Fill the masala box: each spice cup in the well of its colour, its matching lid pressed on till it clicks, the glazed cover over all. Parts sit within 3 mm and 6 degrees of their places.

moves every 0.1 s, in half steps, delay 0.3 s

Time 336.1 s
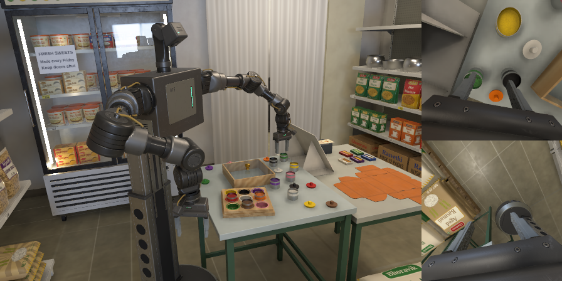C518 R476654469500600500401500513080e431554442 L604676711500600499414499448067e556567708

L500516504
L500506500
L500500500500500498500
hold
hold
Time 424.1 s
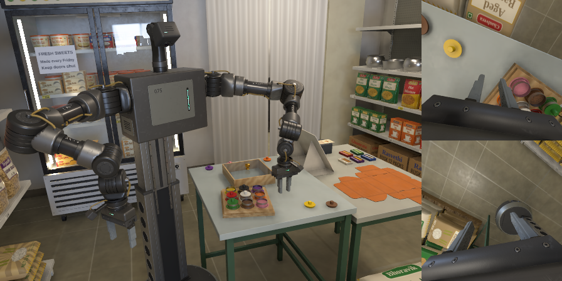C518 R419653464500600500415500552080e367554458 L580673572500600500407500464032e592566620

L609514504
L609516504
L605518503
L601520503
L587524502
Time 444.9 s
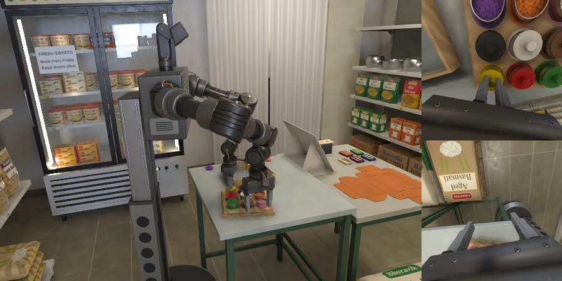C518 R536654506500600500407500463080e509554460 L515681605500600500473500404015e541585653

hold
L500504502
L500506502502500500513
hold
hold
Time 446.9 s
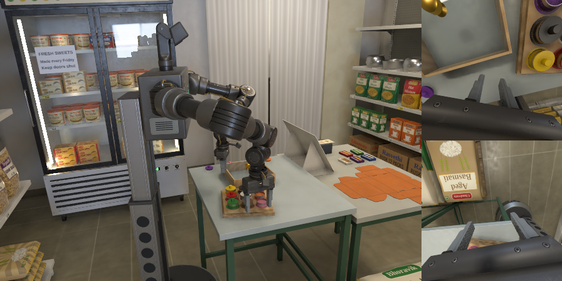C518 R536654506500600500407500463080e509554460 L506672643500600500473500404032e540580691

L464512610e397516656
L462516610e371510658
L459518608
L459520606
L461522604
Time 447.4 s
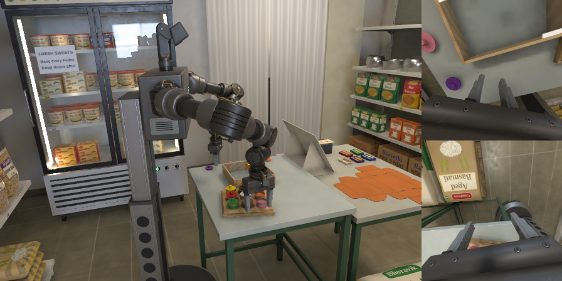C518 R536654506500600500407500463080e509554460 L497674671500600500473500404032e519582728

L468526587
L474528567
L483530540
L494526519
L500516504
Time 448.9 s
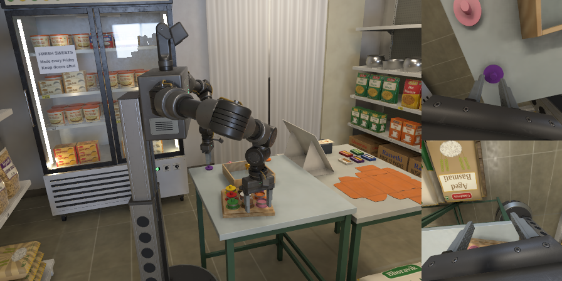C518 R536654506500600500407500463080e510554460 L486685700500600500474500404032e483577753

L500520496
L501540492
L501540494
L500526498
L498512500
hold
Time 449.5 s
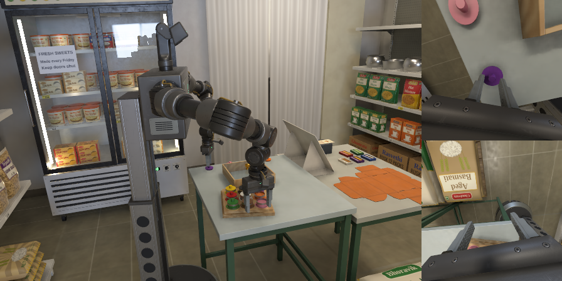C518 R535654506500600500407500463080e509554460 L486690699500600500473500404032e485581751

hold
L500502500500500500468
hold
hold
hold
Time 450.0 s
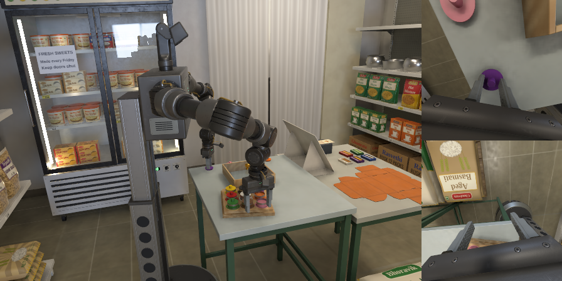C518 R535654506500600500407500463080e510554460 L486692699500600500474500404032e485582751

hold
hold
L502490496
L507472489e516488499
L519454470
L535440447500500502500
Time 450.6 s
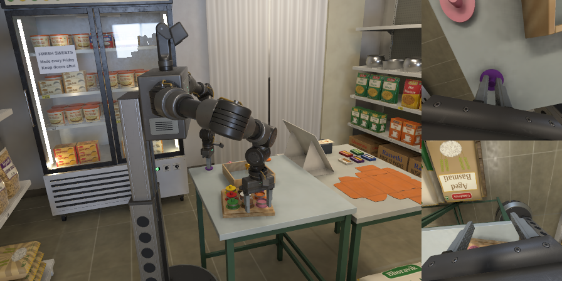C518 R535654506500600500407500463080e510554460 L486692699500600500473500404015e485582751

L550436427
L557440419
L561456414e634496406
L564474408
L564488406
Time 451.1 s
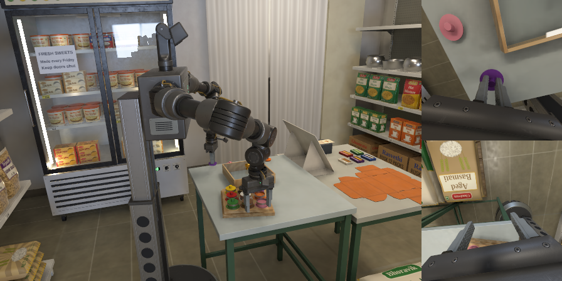C518 R535653506500600500407500463080e509554460 L496678685500600499474499404015e503580742

L564492402
L564492402
L564492404
L564492404e555488401
L564492404e548486403
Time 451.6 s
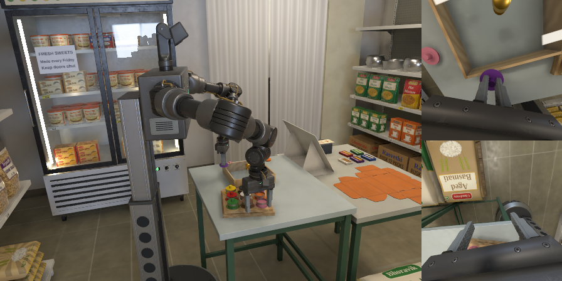C518 R536654506500600500407500463080e510554460 L512673661499600500474500404015e530580714

L566492404e538488406
L566490404e530490411
L564490404e526486411
L564490404e520490410
L564492404e516488408
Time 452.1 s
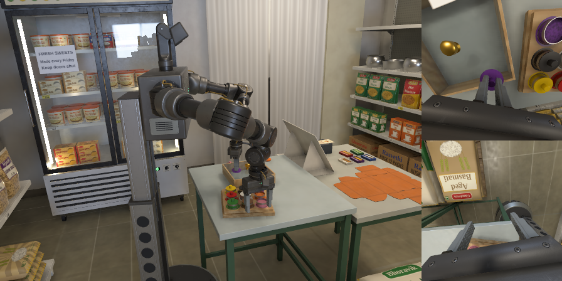C518 R536654506500600500407500463080e510554460 L529671636499600500474500404015e542577689

L564494406e510492409
L559498414
L546508430
L530518455
L516526478
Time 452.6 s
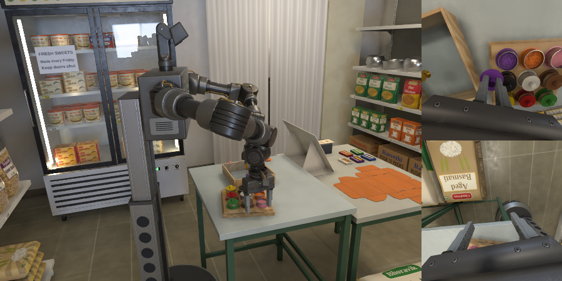C518 R536654506500600500407500463080e510554460 L545670611499600500473500404015e545575666

L506522495
hold
hold
L498500500
hold
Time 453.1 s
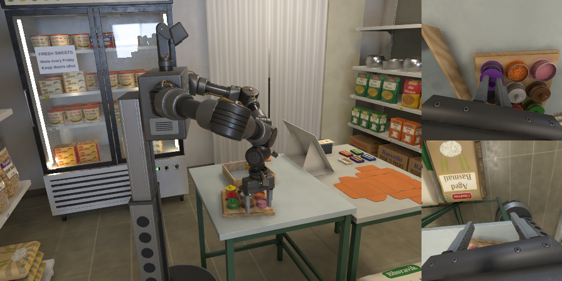C518 R536654506500600500407500463080e509554460 L549674605500600500474500404015e544578659

L500502500
L500514500
L498526498
L498530498
L500528500
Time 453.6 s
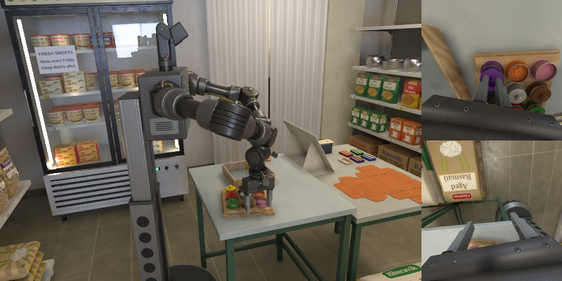C518 R536654506500600500407500463080e509554460 L549676605499600500473500404015e544578658

L500530502
L500530500
L500528500
hold
L498514500
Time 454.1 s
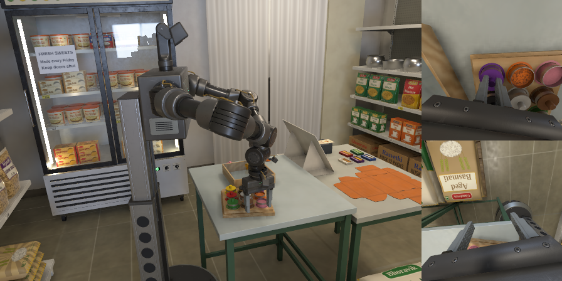C518 R535653506500600500407500463080e510554460 L549681605500600500474500404015e542582657

L498502500
L498498500
L498496500
hold
hold
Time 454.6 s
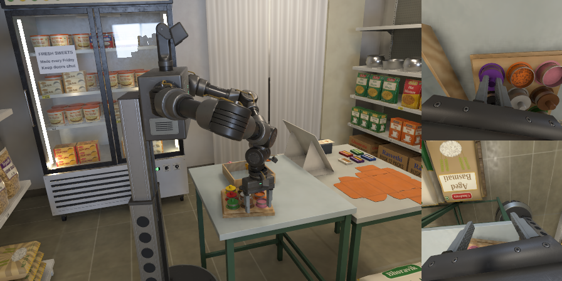C518 R536654506500600500407500463080e509554460 L549681605499600500474500404015e543582657

hold
hold
hold
hold
L498498502
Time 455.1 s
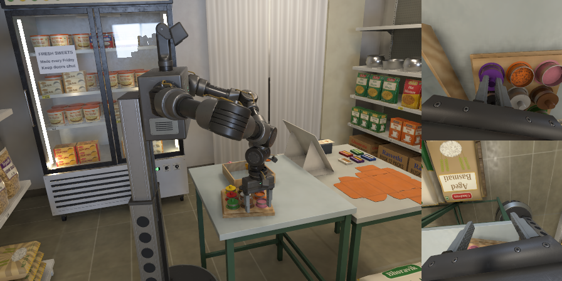C518 R536654506500600500407500463080e509554460 L549681605500600500473500404015e543582658

hold
hold
L500502502
L500506502500500500513
hold
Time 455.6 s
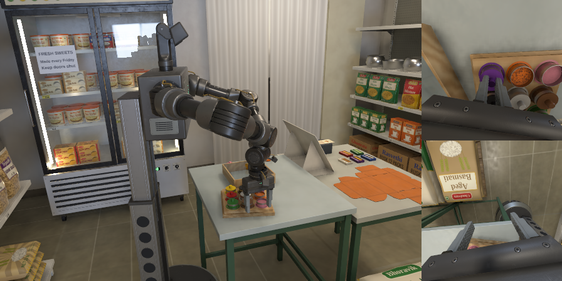C518 R536654506500600500407500463080e509554460 L549680605500600500474500404015e543582658

hold
hold
L500498502
L500482504
L497464510
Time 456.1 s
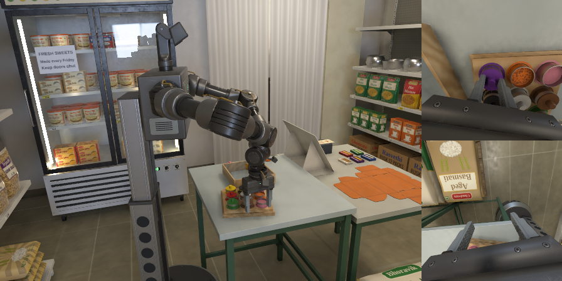C518 R535654506500600500407500463080e509554460 L549681605500600500474500404028e543582658

L489460537
L480468566500500500504
L476480592
L471488607
L470492613e489484607
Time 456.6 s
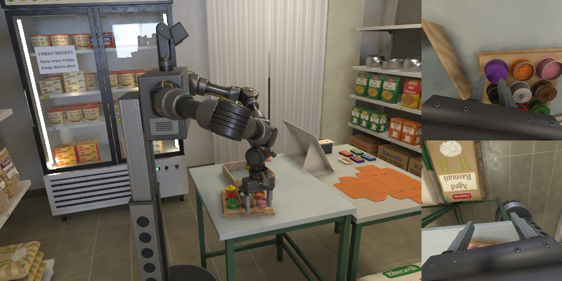C518 R536654506500600500407500463080e509554460 L547674612500600500474500404028e544578667

L468492613
L470490611
L468490611
L470490611
L468492611
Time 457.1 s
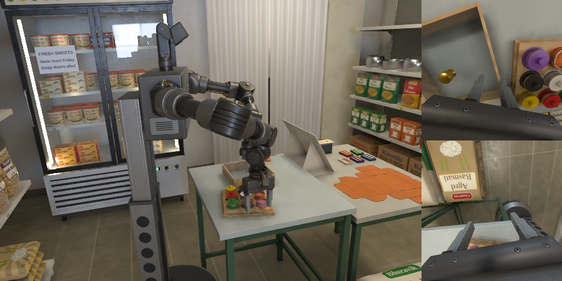C518 R536654506500600500407500463080e509554460 L539671640500600499474500404032e541574695

L468496613e445480603
L468498613
L470502611
L470508611
L470518609
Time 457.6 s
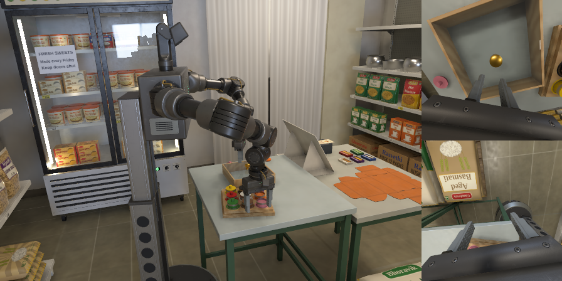C518 R536654506500600500407500463080e509554460 L531669669500600499474500404032e528570722

L470526611
L470530609
L471532605e418494553
L475538585e441496535
L483544560e462508519
